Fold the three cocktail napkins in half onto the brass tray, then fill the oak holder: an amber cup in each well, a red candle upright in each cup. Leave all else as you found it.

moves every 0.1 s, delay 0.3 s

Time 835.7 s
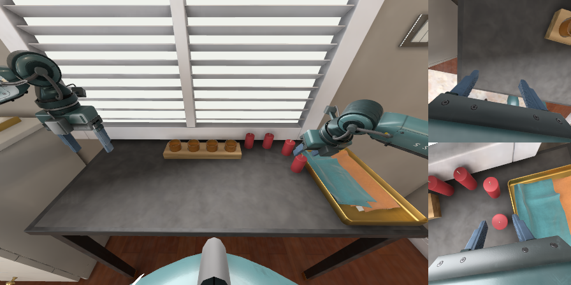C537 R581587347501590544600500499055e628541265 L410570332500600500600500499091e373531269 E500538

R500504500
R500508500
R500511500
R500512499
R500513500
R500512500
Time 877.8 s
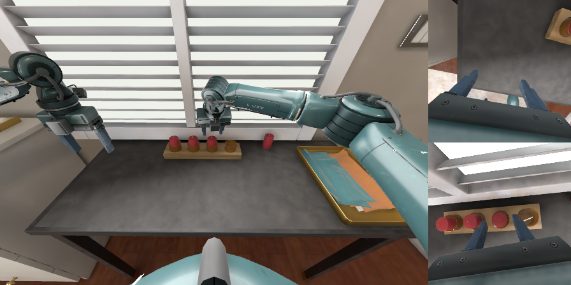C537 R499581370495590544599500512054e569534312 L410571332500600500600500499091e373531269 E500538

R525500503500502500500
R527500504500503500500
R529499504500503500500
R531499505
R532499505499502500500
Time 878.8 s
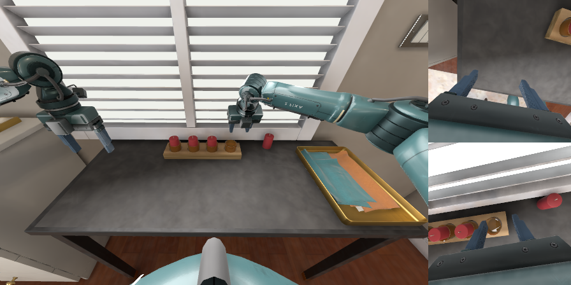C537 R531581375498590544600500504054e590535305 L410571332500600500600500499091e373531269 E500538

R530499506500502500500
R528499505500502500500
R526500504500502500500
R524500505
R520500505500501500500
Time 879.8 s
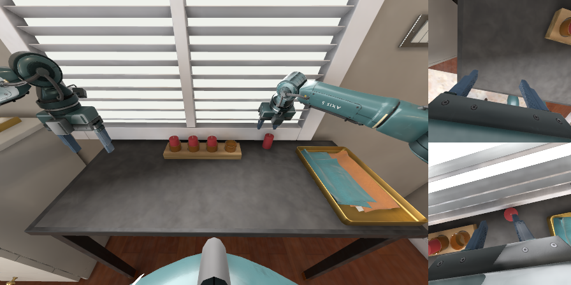C537 R556581380500590544600500499054e603536297 L410571332500600500600500499091e373531269 E500538

R509512504
R508512504
R506510503
R504508502
hold
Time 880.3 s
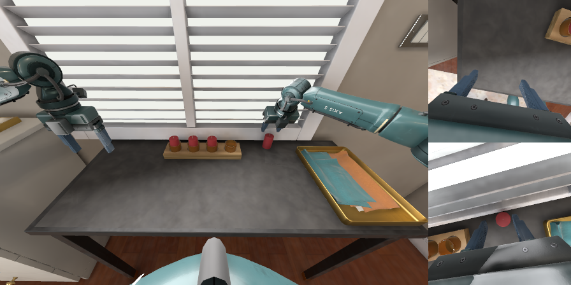C537 R561587382500590544600500499054e604539296 L410571332500600500600500499091e373531269 E500538

R500501500
hold
hold
R500503500
R500507500
R500510500
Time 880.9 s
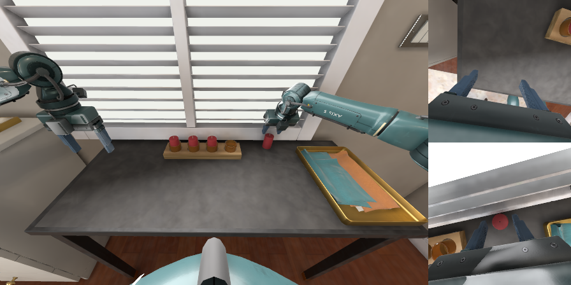C537 R562588382500590544600500499054e604540296 L410571332500600500600500499091e373531269 E500538

R500512499
R500513499
R500512500
R500509500
R500507500
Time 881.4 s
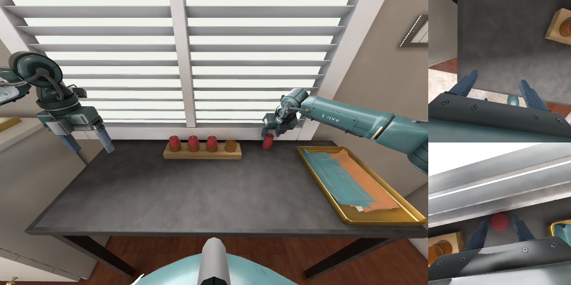C537 R562594382500590544600500499054e605542296 L410571332500600500600500499091e373531269 E500538

hold
hold
hold
hold
hold
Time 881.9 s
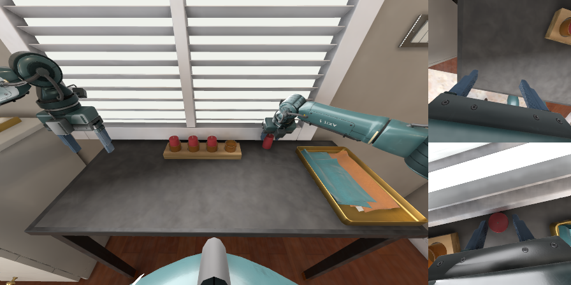C537 R562597382500590544600500499054e605543296 L410571332500600500600500499091e373531269 E500538

R500499500
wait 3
R500500500500500500496
hold
hold
R500500500500500500496
hold
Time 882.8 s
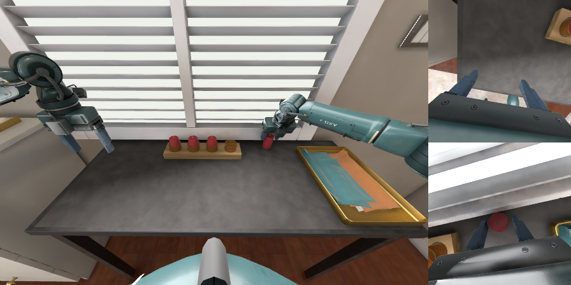C537 R562596382500590544600500499050e605543296 L410571332500600500600500499091e373531269 E500538

R500500500500500500496
hold
R500500500500500500496
hold
R500500500500500500496
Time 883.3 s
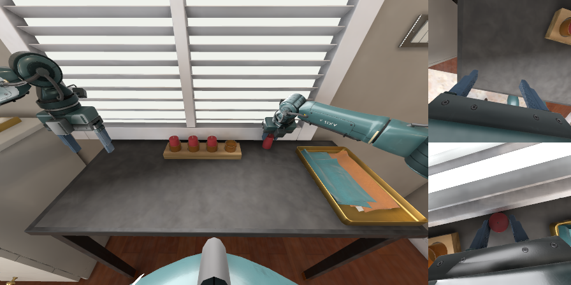C537 R562596382500590544600500499042e605543296 L410571332500600500600500499091e373531269 E500538

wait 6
R500494499
R499486499
R499479499
R499477498
R499475498
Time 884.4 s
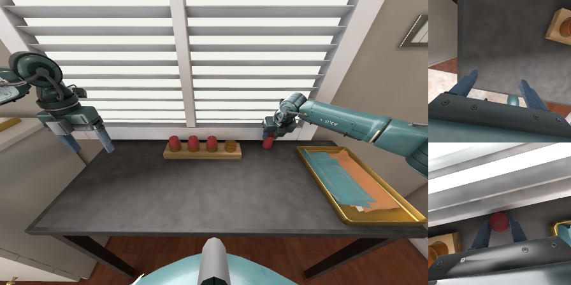C537 R562594382500590544600500499038e605542296 L410571332500600500600500499091e373531269 E500538

R499476498
R498479498
R498485498
R495490497
R491494496
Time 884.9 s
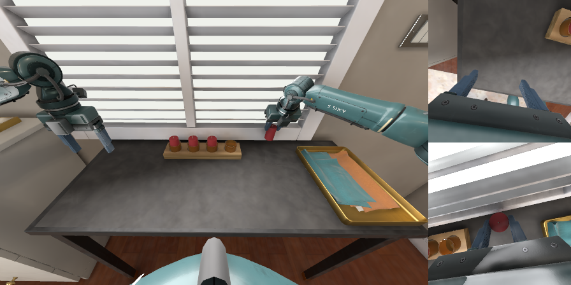C537 R561581381500590544600500499038e605537296 L410571332500600500600500499091e373531269 E500538

R485495495
R480495494
R474495492
R471496492
R469497492
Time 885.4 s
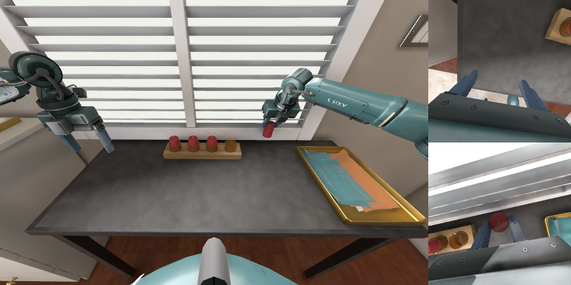C537 R554577378500590544600500499038e603535297 L410571332500600500600500499091e373531269 E500538

R468497491
R467497491
R467498492
R470499493
R473499494
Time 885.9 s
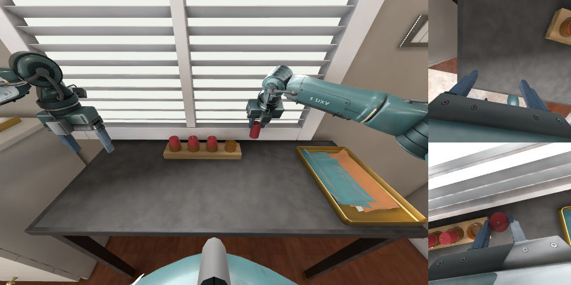C537 R538576374500590544600500499038e596534302 L410571332500600500600500499091e373531269 E500538

R477498496
R482499498
R486501498
R489503499
R491505500
